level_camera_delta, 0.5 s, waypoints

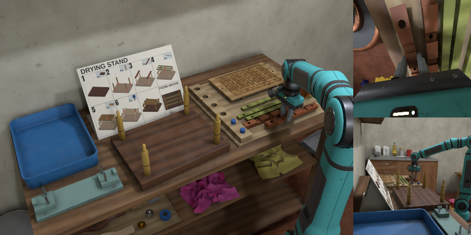R 420 935 1177, 0 100 0, -47 0 88, 25. Base. Camera 975, -2 62 79, 100 4 0

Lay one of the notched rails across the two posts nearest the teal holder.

R470410490500466500475 B499500500
